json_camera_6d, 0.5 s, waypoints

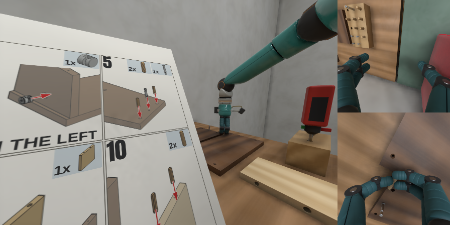R 272 105 561, 1 99 13, -37 13 -92, 0, tips 0 -9 129, 12 5 129, -12 7 130. L -552 51 122, 27 91 32, -78 40 -49, 101, tips 0 59 145, 12 -58 147, -12 -58 147. Base. Camera 197, 0 -99 -14
{"right": {"position": [0.272, 0.105, 0.561], "rotation": [0.930, 0.035, -0.366, -0.367, 0.130, -0.921], "gripper": 0.000, "thumb": [0.000, -0.009, 0.129], "index": [0.012, 0.005, 0.129], "middle": [-0.012, 0.007, 0.130]}, "left": {"position": [-0.552, 0.051, 0.122], "rotation": [0.571, 0.120, -0.812, -0.777, 0.400, -0.486], "gripper": 0.101, "thumb": [0.000, 0.059, 0.145], "index": [0.012, -0.058, 0.147], "middle": [-0.012, -0.058, 0.147]}, "base": [0.000, 0.000, 0.000]}

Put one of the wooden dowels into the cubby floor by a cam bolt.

{"right": {"position": [0.272, 0.064, 0.555], "rotation": [0.930, 0.035, -0.366, -0.367, 0.129, -0.921], "gripper": 0.000, "thumb": [0.000, -0.007, 0.128], "index": [0.012, 0.005, 0.129], "middle": [-0.012, 0.005, 0.129]}, "left": {"position": [-0.553, 0.051, 0.124], "rotation": [0.560, 0.125, -0.819, -0.784, 0.401, -0.474], "gripper": 0.100, "thumb": [0.000, 0.059, 0.146], "index": [0.012, -0.058, 0.146], "middle": [-0.012, -0.058, 0.146]}, "base": [0.000, 0.000, 0.000]}
